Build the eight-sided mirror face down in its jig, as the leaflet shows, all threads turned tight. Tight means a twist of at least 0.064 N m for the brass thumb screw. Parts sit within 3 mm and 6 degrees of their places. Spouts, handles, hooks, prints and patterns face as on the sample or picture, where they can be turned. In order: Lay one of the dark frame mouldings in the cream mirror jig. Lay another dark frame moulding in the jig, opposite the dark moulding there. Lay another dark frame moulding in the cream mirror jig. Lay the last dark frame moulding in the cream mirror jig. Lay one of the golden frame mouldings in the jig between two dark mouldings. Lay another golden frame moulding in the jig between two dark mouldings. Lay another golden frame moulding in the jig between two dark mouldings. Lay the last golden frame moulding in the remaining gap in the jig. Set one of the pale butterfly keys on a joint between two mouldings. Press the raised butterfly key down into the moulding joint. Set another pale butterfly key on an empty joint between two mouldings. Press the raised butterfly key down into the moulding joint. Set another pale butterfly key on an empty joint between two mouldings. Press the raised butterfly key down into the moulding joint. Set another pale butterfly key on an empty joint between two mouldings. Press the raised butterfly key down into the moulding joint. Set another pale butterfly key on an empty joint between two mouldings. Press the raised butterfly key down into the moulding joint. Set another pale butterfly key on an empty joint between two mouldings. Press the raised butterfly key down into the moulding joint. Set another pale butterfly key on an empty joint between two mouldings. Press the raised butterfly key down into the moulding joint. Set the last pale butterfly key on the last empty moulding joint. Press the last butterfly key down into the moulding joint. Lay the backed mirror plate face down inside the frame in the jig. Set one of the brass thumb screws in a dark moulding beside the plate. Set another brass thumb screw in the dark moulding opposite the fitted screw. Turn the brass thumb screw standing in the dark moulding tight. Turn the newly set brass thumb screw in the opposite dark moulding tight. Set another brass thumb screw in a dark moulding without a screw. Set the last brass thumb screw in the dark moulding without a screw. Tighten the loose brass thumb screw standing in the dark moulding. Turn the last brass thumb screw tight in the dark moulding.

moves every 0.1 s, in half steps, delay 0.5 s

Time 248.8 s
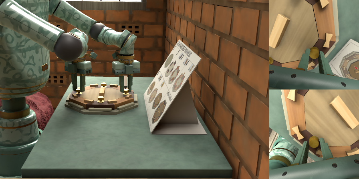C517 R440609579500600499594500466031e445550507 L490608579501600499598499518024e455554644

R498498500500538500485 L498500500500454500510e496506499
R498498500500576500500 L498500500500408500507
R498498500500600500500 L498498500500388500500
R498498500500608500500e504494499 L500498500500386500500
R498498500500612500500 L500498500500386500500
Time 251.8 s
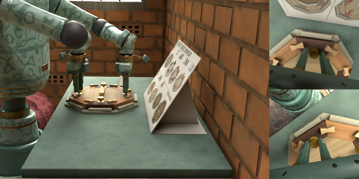C517 R440610579500600499540500592024e450539509 L490608579501600499494499400031e458549645

R501498498
hold
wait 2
R500498500500466500510 L498500500500544500488
R500498500500428500507 L498500500500590500500
R500498500500402500500 L500500500502610500500
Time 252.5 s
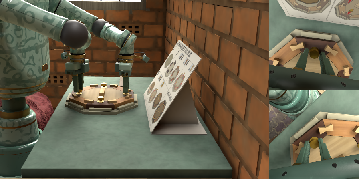C517 R440610579500600499542500591024e450539509 L490608579501600499493499400031e458549645

R500500500500392500500e495514495 L500500498500614500500
R500500500500386500500 L500500498500616500492
R500500500500386500500 L498500500500614500500
R500500500500386500500 L498500500500612500500
R498500500500394500500 L498500500500614500500
R498498500500432500500 L498500500500614500500
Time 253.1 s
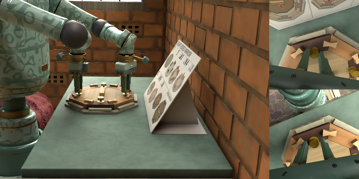C517 R440610579500600499499501600034e449539509 L490608579501600499445499416024e457550645

L498500500500614500500
L498500500500614500500e493510498
L498500500500614500500
L498500500500616500500
L498500500500614500500
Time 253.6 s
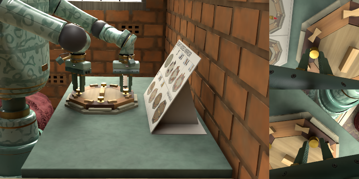C517 R440610579500600500411500546031e448542508 L490608579500600499401501516024e457551645

L498500500500614500500
L498500500500614500500
L498500500500616500500
L498500500500614500500
L498500500500614500500
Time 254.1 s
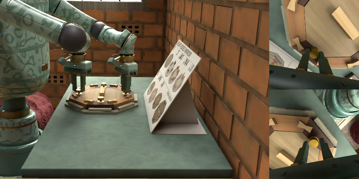C517 R440610579500600499409500542031e448542508 L490608579501600499464501593024e456553644

L498500500500614502500
L498500500500614502500
L498500500498606500500e493510498
Re498508499 L498500500498568500500
L498500500500526500500
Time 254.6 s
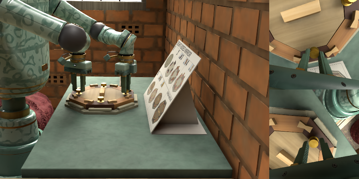C517 R440610579500600499409500542031e448542508 L490608579501600499562500578024e455554644

hold
hold
R498500500500500500483 L498500500500500500510
L498500500500500500507
hold
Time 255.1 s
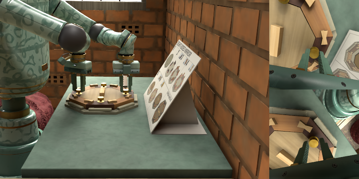C517 R440610579500600499409500542031e448543508 L490608579501600499600499508024e454555644

L500498500
L500498500500492500500
L500498500500454500500
L498498500500414500500
L498498500500392500500
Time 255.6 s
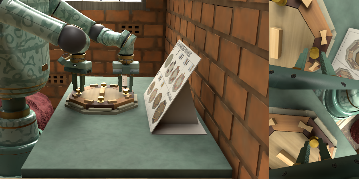C517 R440610579500600499409500542024e448543508 L490608579501600499600499507031e454555644

L500498500500388500500
L500498500500386500500
L500498500500386500500
L498500500500386500500
L498500500500386500500
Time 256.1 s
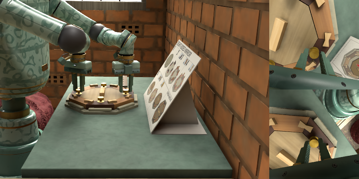C517 R440610579500600499409500542024e448543508 L490608579501600499588500547031e455555644

L498498500500386500500
L500498500500386500500
L500498500500386500500
L500498500500386500500e498500499
L500498500500386500500
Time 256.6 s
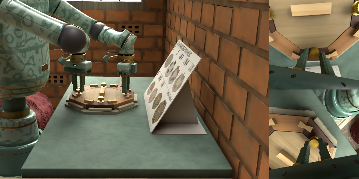C517 R440610579500600499409500542024e448543508 L490608579501600499515501599031e456553644

R498500500500506500500 L498500500500384500500
R498500500500544500500 L498500500500386500500
R498500500500588500500 L500498500500386500500
R498500499500610500500 L500498500500386500500
R498500499500614500500e502496500 L498498500500386500500
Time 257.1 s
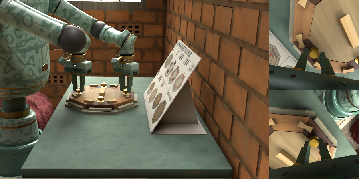C517 R440610579500600499409500542024e448543508 L490608579501600499416501554031e456552644

R498500500500616500500 L498500500500386500500
R500500500500616500500 L498500500500386500500
R500498500500614500500 L500498500498386500500
R500498500500606500500e502494500 L500498500498394500500
R500498500500570500500 L498498500500432500500
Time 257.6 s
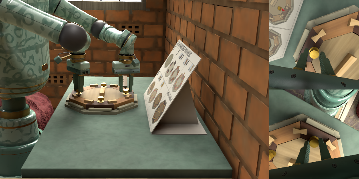C517 R440610579500600499450501587025e449541508 L490608579501600499411500455031e457551645

L498500499500474500500
R500500500500506498500 L498500499500496500500
hold
L500498500
hold
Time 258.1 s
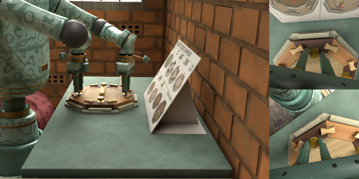C517 R440610579500600499544501590025e449539509 L490608579501600499489499401031e458549645

hold
hold
hold
hold
R500500500500500500536 L498500500500500500485
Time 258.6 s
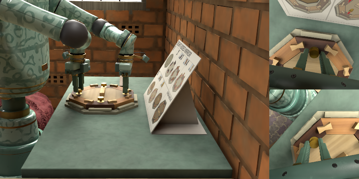C517 R440610579500600499549501587024e450539509 L490608579501600499493499400031e458549645

hold
R500498500
R500494500 L500500500500506500500
R500490500 L500500500500530500500
R500484498 L500500500500560500500
R503482489500494500500 L500500500500588500490
R507482478500486500500 L500500500500606500500
R516484457500480500500 L500500500500612500500
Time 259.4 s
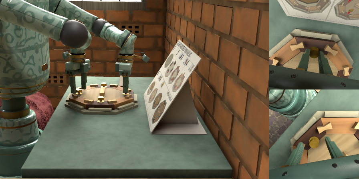C517 R440609579500600499549501587060e450539509 L490608579501600499492499400024e458549645

R525488438500476500500 L500500500500614500500
R531494420500474500500 L500500500500614500500e494512500
R534498409500472500500 L498500500500614500500
R537498404500472500500 L498500500500614500500
R539498401500474500500 L498500500500614500500
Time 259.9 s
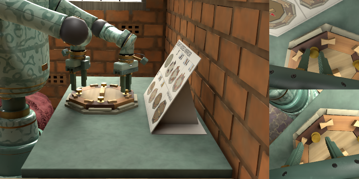C517 R442605574501600499542500591060e450535504 L490608579500600499423500436023e457550645

R538500399498474500500 L498500500500614500500
R538500399498474500500 L498500500500614500500
R538500406500472500500 L498500500500616500500
R534498415500474500500 L498500500500614500500
R526500431498476499500 L498500500500614500500
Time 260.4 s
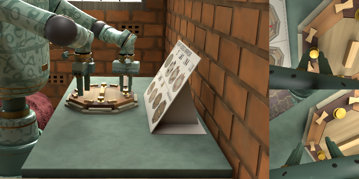C517 R452604550500600500518500598060e443533480 L490608579500600499406501534023e456552645

R519500452498472499500 L498500500500614500500
R510500475500442500500 L498500500500616500500
R504498491500408500500 L498500500500616500500
R500498500498390499500 L498500500500614500500
R498498500498386499500 L498500500500614500500
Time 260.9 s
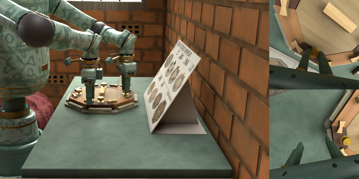C517 R461604527500600500495500600060e432530463 L490608579501600499481501598023e456553644

R498500500500386500500 L500500498500614500500e495510497
R500500500500394500500 L500500498500608500500
R500500500500434500500 L498500499500570500500
R498498500500474500500
hold
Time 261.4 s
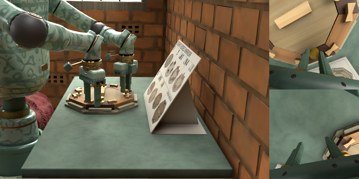C517 R462604524500600499425501566060e429531461 L490608580501600499575500566025e455554644

L498498499499502502500
R500500500
hold
L498498499500500500536
hold
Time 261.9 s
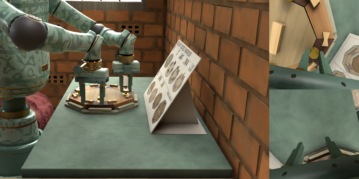C517 R462604524500600500402500521060e429532461 L491608580501600499598499520024e455555644

L498496499
hold
L500494502
L500484500
L499472502500498500500
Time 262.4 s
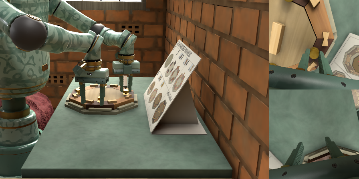C517 R462604523500600500402500521060e429533461 L490608579501600499598500520053e455555644

L496460509500490500500
L491452523500482500500
L482452542500472500500
L474456560500466500500
L469460578500462500500
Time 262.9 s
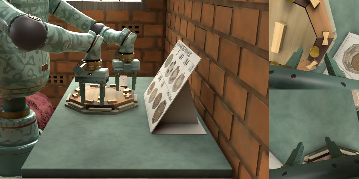C517 R462604523500600500402500521060e429533461 L490605579501600499598500520060e456553644

L463466588500462502500
L460478595500462502500
L459490597500462502500
L457496598500462502500
L459498597500462502500
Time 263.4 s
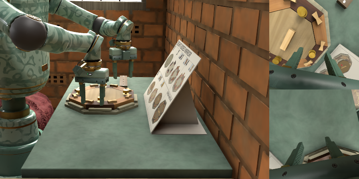C517 R462604523500600500402500521060e429533461 L485593592502600499590499544060e456546659

L462500592500462502500
L464500584500464502500
L470500568500468502500
L478500551500472502500
L489500528502484501500
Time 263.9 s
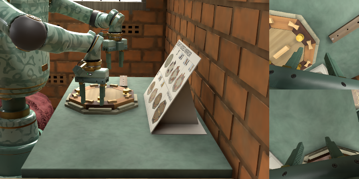C517 R462604524500600500402500521060e429533461 L475590617501600498569500572060e444540684

L496500509
L500500500500500500500
hold
hold
hold
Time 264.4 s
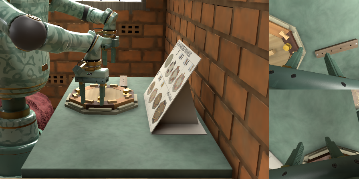C517 R462604524500600500402500522060e429533461 L468590633501600499548501587060e432535697

hold
hold
hold
hold
hold
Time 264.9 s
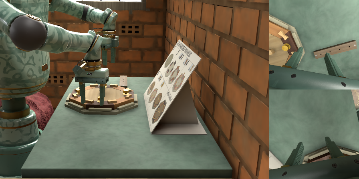C517 R462604524500600500402500521060e429533461 L468590633501600499548501587060e432535697

hold
hold
hold
hold
hold
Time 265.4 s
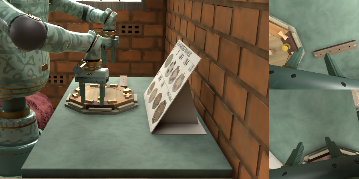C517 R462604524500600500402500521060e429533461 L468590633501600499548501587060e432535697

done
